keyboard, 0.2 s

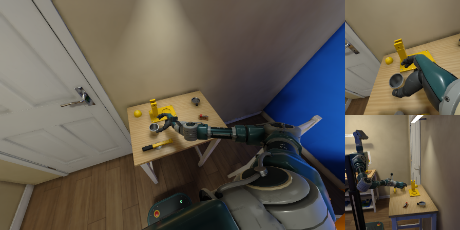R -82 563 379, -82 58 2, 2 0 100, 80, tips 15 -1 124, 24 94 126, 6 94 125, -10 40 66, -21 39 60. Camera 651, 0 78 62, 100 0 0

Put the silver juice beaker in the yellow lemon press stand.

> a9 f15 s1 x7 thumb 0 5 -1 index 0 -4 0 middle 0 -4 0
